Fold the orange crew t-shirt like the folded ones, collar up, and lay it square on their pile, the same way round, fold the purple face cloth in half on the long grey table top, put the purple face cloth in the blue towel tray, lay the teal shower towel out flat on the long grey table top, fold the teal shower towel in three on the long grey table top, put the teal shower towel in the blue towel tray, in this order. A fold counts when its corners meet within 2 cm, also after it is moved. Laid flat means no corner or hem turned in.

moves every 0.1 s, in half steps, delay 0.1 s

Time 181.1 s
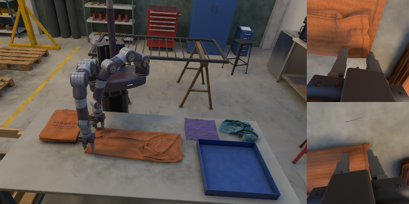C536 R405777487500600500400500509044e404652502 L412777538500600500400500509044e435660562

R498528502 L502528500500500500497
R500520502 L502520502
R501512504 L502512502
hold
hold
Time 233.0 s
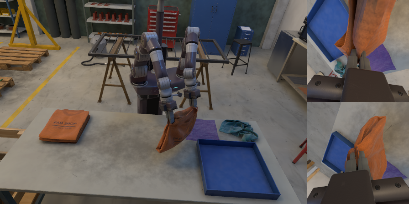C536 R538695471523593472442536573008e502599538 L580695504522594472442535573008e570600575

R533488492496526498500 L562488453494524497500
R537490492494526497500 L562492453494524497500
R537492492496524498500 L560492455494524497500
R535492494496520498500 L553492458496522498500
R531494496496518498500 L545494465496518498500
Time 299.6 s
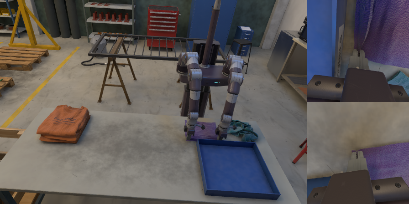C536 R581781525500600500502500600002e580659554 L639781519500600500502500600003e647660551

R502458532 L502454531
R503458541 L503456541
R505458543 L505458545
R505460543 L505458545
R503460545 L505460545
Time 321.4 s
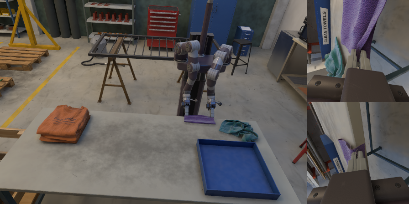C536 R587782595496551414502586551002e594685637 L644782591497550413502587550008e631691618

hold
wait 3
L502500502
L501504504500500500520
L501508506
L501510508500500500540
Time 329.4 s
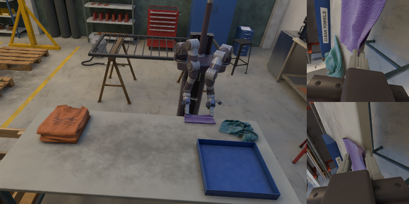C536 R587779594497550414502586550034e593681636 L644782595497550413502587550003e629692621

hold
R500502504500500500492
R499506506500500500484
R501506506
R501506506498500500494
R501506506
R501504506500500500488
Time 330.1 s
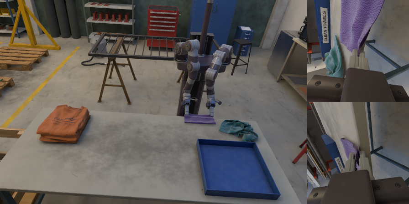C536 R587781595496550413502587550012e594684637 L644782595497550413502587550003e629692621

R501504504
R499506506
hold
hold
hold
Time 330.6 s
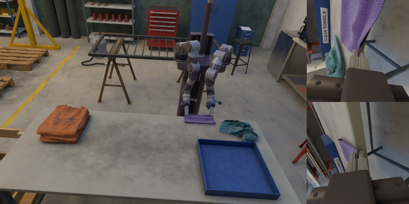C536 R587782596497550413502587550006e594685637 L644782595497550413502587550003e629692621

R502492500502500500500 L500494498502500500500
R500484498504500500500 L500484496504500500500
R501472492506500501500 L499472490506500501500
R499460488508500499500e497448471 L500460486508500499500e506474485
R498450486510500499500 L500450482510500499500
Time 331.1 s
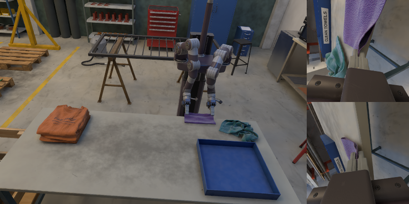C536 R587777594497554416502584554006e593677634 L644777593497553415502585553003e630685617

R498442482510500499500 L498442480512500499500
R498440482510500499500 L500440480512500499500
R500438484510500501500 L500438482512500499500
R500438484510500501500 L498438482510500499500
R500438482510500499500 L500440480510500501500
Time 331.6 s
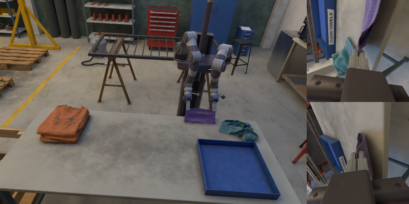C536 R587762590497561421502579561006e591660631 L644762588497562421503579562003e633666611

R498438482510500499500 L500440480510500501500
R498438482510500499500 L500440482508500499500
R500438482510500499500 L498438482508498499500
R500438482508500501500 L498438482508498499500
R500438482508500501500 L500438484508500499500
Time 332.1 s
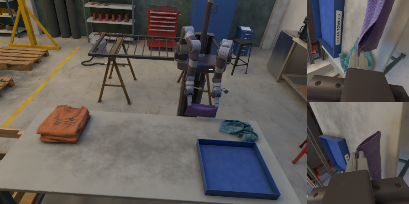C536 R587746584498569427503573569006e587639632 L644746582497568427502573568003e638642610

R500438484508500499500 L500440484510500499500
R500444486508500499500 L500444484508500499500
R500452486508500501500 L500452486506500501500
R501466490 L499466492504500500500
R501478494502502500500 L500480496
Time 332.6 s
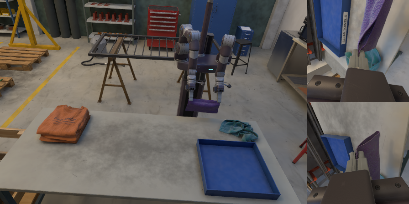C536 R587731580497574433502567574006e584621637 L644731578497574433503568574003e645620617

L500490498502500500500
hold
hold
hold
hold
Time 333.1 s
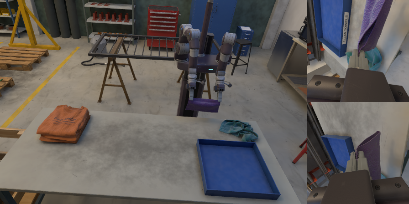C536 R587730579497574433503567574006e584620638 L644730577497574433503567574003e645618618

hold
hold
hold
hold
hold
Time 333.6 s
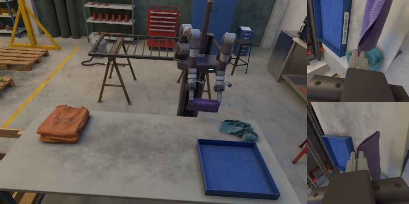C536 R587730579497574433503567574006e584620638 L644730577497574433503567574003e645618618

hold
hold
hold
hold
hold
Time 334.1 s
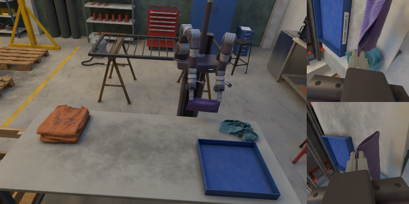C536 R587730579497574433503567574006e584620638 L644730577497574433503567574003e645618618

hold
hold
hold
B502501500
B509503500
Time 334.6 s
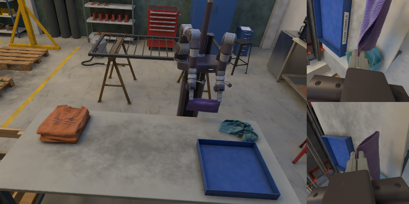C536 R587730579497574433503567574006e584620637 L644730577497574433503567574003e645618617

B517506500
B526509500
B534512499
B542514499
B548516499
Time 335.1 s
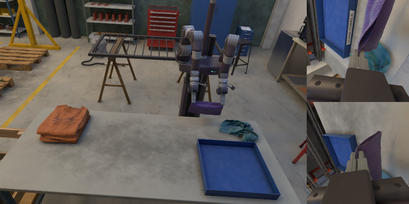C536 R590730567497574433503567574006e587621627 L647730565497574433503567574003e649618607

B553518500
B557520500
B561521499
B563522499
B564522499
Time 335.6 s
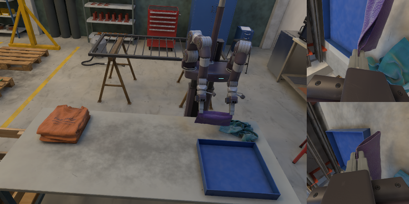C536 R601730532497574433503567574006e598621590 L657730530497574433503567574003e659618570

B564522499
B562521499
B559520499
B555519500
B550517500
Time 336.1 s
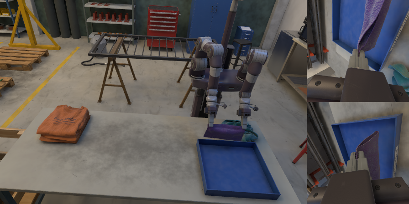C536 R609730501496574433504567574006e606620563 L666730499497574433503567574003e667618542

B544515499
B537513499
B529510500
B521507500
B512504500
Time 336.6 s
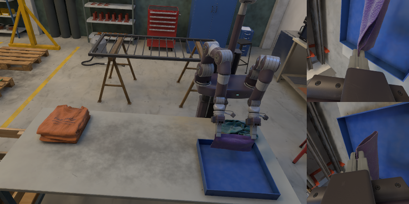C536 R616730479496574433504567574006e614620538 L673730477496575433503567574003e674618518

R497496506
hold
hold
hold
hold
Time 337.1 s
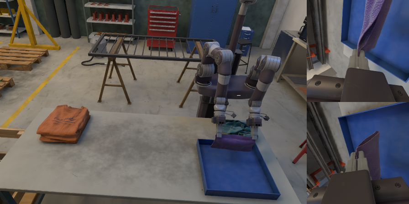C536 R616730479496574433504567574006e614620537 L673730477497574433503567574003e675618517

hold
hold
hold
hold
R500498502
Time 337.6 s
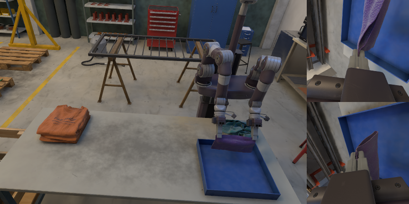C536 R616730479496574433504567574006e614620537 L673730476497574433503567574003e675618516

hold
hold
hold
hold
hold
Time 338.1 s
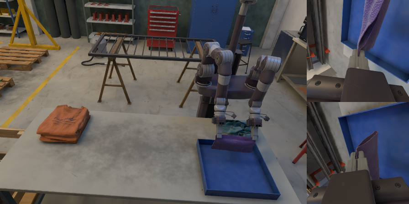C536 R616730478496574433504567574006e614620537 L673730476497574433503567574003e675618516

hold
hold
hold
hold
hold
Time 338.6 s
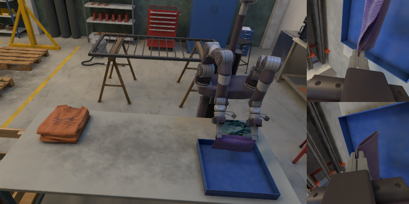C536 R616730478496574433504567574006e614620537 L673730476497574433503567574003e675618516

hold
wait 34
R500498496 L501498494
R499498488 L500500486
R499500474 L499500474
R501502460 L499500462
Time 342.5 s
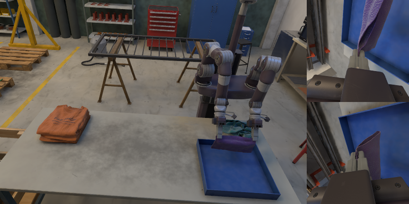C536 R616730475496574433504567574006e614621535 L673730473497574433503567574003e676618516

R500502450 L500504452
R501502444 L501504446
R501504442500498500500 L501504444
R499504443 L501504444500498500500
R499504443 L499506443
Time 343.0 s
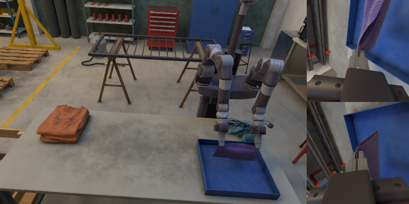C536 R616732460497575434503567575006e613626528 L673732457497575433503567575003e679622512

R501506442 L499508443
R501508444498498500500 L499510443498500500500
R501510444 L501510444
R499514443 L501512446
R501516446 L501516446
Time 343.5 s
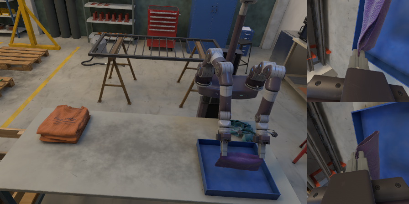C536 R616736443497574433503567574006e612634520 L672735441497574433503567574003e680629507

R500518448 L500522448
R500524448 L500524450
R500528450 L500528452
R500532454 L498532453
R501536458 L499538458
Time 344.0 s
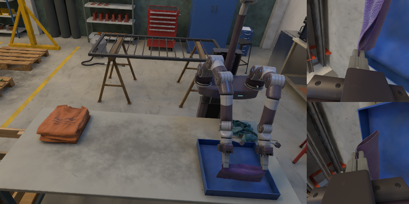C536 R615742430497575433503567574006e612643513 L672742428497574433503567574003e681638503

R501540462 L501542462
R499546472498500500500 L499548472498500500500
R500552484496500500500 L500552484496500500500
R500552504494500499500 L501550506494500499500
R501548524494500499500 L501546526494500501500
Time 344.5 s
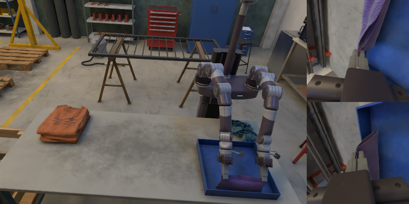C536 R615755422497574432503568574006e612658506 L672755419497573432503568573003e682655499

R501540538492500501500 L499540540494500501500
R500536546494500501500 L502538549494500499500
R500538548494500499500 L502538547494500499500
R500542546494500499500 L501540544494500501500
R501544542496500501500 L501542544494500501500
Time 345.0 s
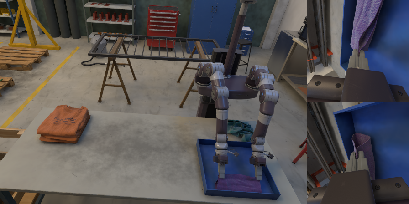C536 R616767432498570428503572569006e612668512 L673767430497570428503572570003e680662499

R501542540496500501500 L503542543
R501538538 L501538538496500500500
R502532534496500500500 L502532532
R501522522 L501522522498500500500
R500514514 L500514514
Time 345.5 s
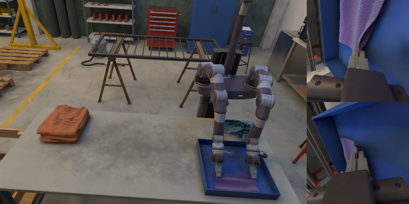C536 R616777442497567426502574567006e613675515 L673777440497567426503574567003e679671501

R499506506
hold
hold
hold
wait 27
R502498502500500500510 L500498502500500500507
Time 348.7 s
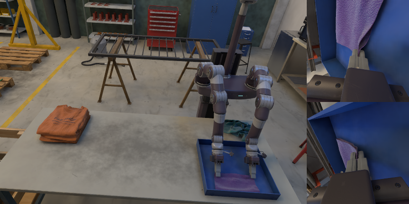C536 R616779443497567426502574567006e613677516 L673779441497567426503574567003e678673501

R500496502500500500504 L500496502
R500494500500500500504 L500494500500500500517
R500490500 L500494500
R500490500500500500506 L501496504500500500507
R499492506 L501494510
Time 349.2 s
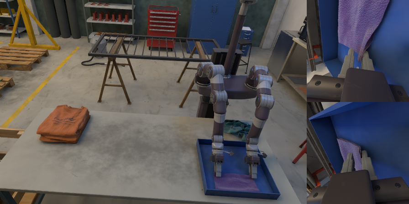C536 R616778442497567426502574567026e613676516 L673777440497566425503575566025e679672501

R500492514500500500504 L502496518500500500504
R501492524 L501496524
R502494531 L502496531
R502494534 L502496536502500500500
R502494536502500500504 L502494536504500499504
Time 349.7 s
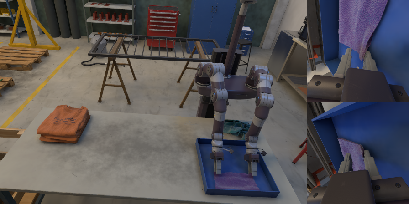C536 R616776447497567426503574567030e614673517 L673776445497567425502575567030e678670501

R502490536506500501500 L502490536508500499500
R502484536510500499500 L502482534510500499500
R502474532512500499500 L502472532510500499500
R501464528512500499500 L501464528512500499500
R501462522512500499500 L500462520512500499500
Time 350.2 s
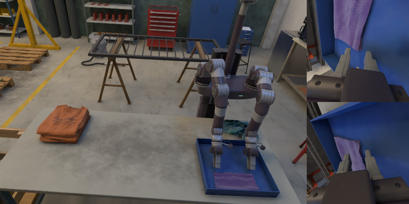C536 R617773456498572430503570572034e615665519 L674773454497572430503570572034e677663502

R500464514510500499500 L500466514510500499500
L501478506
R500492502
hold
hold
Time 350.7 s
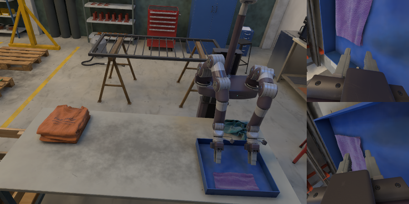C536 R617766459498576435503565576034e614656519 L674766457498576436503564576034e677653502

R500492504502500500500 L500492504504500500500
R499486506506498501500 L501482508508502501500
R501474508510494499500 L503468512514506504500
R503464512516490498500 L504456519520510504500
R506458519520486498500 L507448525526512501500
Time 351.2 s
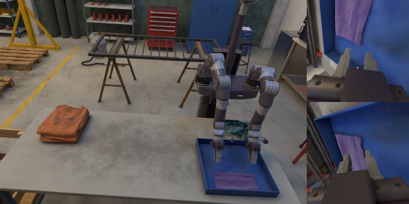C536 R617763460499579439501561579034e614652520 L674763458496580440504560580034e678648502

R505456523522484501500 L510448531528510499500
R505458527522482505500 L512456536531510496500
R507464529523482507500 L513462540531510492500
R510470533523480509500e504458499 L516466546531510490500e505472511
R514474536523480509500 L518470553531508490500
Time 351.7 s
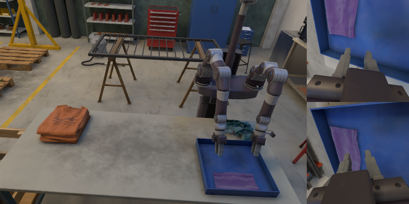C536 R618753466505590456488545589034e611639522 L677750466493593463513537592034e684630506

R515478538523480509500 L519476557531508492500
R519480543523478509500 L521480557531508492503
R523480545523476509500 L523486557531508494500
R522484547521474509503 L523490557529506493500
R524488547519474506500 L521494557529506493500
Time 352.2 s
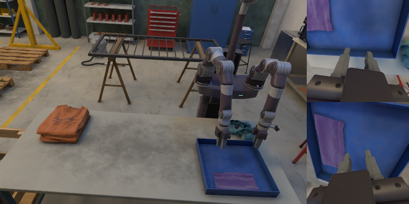C536 R623747477504598478464522591034e615629524 L683744482499600494523507597037e687621510

R526492554519474506500 L521496557531506494500
R527494556515472506500 L523498557531506496500
R531496556513470506500 L523500557531506496500
R535502559512470503500 L523500557529506493500
R537506561510470503500 L523500555527506493500
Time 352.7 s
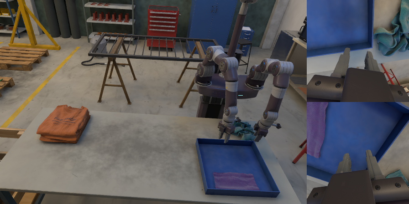C536 R630745490502600492443507582037e620626527 L688744496503598518528481594037e689622509

R537508563508468503500 L521500557525506493500
R538508565508468503503 L519502559523504493503
R540510567506468501500 L519506561521504493500
R540514567502468500500 L519510561519504490500
R535516563500472500500 L517512557517504490500
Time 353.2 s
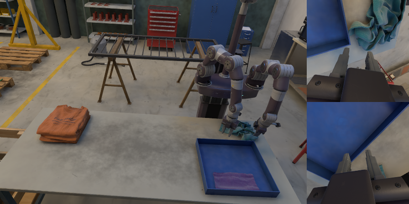C536 R640748507500600500421500562037e628626532 L694745511511591540530459586040e690626507

R530516554500476498500 L514510548513504492500
R519514539500482498500 L510506535509502493500
R513508524500490498500 L505504523507502495500
R504502513502496500500
R501500504500498500500
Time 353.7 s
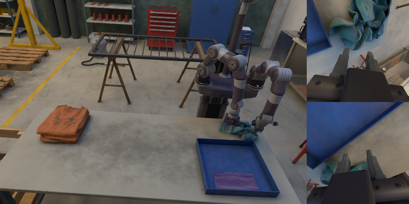C536 R648751519500600500410500545040e635627537 L698748522518585550529447580040e688631505

L498498502
hold
hold
R498498502
hold
R496498501
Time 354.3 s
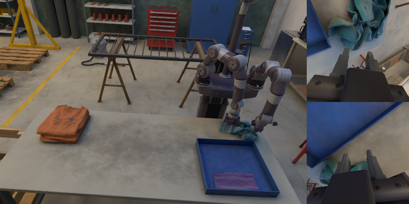C536 R648751519500600500410500544040e635627537 L698748522518585550529447580040e688631505

hold
hold
hold
B496500500
B484500500
R499498506500500500500 B468500501
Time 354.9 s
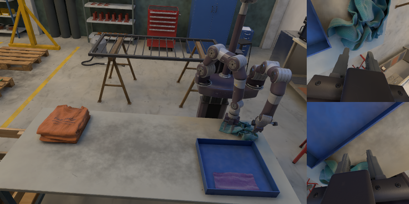C536 R647752519500600500410500544040e635627537 L698748522518585550529447580040e688631506

R501496512 B455500501
R500494514 B449500501
B451500500
B459499500
B474499500
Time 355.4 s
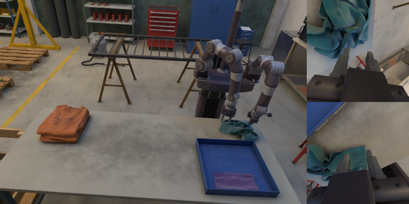C536 R649751546500600499410500544040e636627564 L699747549518585549529448580040e689631533

hold
hold
hold
hold
hold
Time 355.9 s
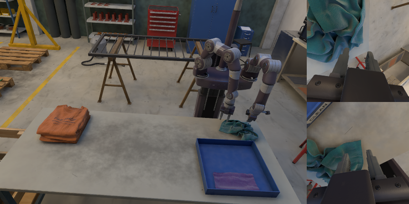C536 R648752547500600500410500544040e636627566 L699748551518585550529447580040e689631535

hold
hold
hold
hold
hold
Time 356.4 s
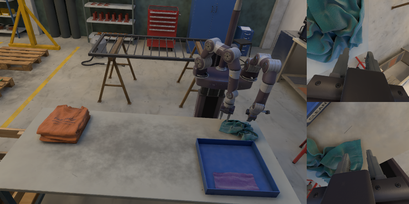C536 R648751548500600500410500544040e636627566 L699748552518585550529447580040e689631535

R500504504 L500500504502500498500
R501510506 L499504506504502499500
R503520504500502500500 L500512504506504497500
R506530503 L500520504511504495500
R508540503500502500500 L501526506515506494500
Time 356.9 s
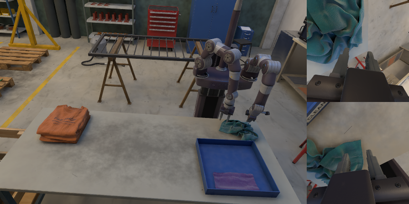C536 R649755549500600500411500545040e638631565 L699750552521582553529443577040e688635533

R510544503 L503528508515506494500
R509546505 L503532510513504496500
R509546507 L503536512511504495500
R509544505498502498500 L506538517511504495500
R507544505 L507538521508502497500
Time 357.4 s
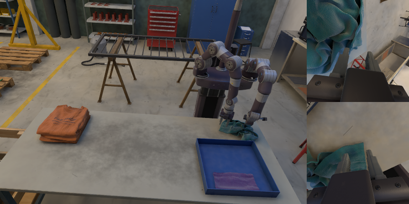C536 R651766549499600500411499545040e642641563 L700758554527574561529433568040e686647530

R505544505 L509538525504502499500
R505542505 L511536528
R503536504 L512524532
R500530502 L512514532
R498518502 L507504525500500500500
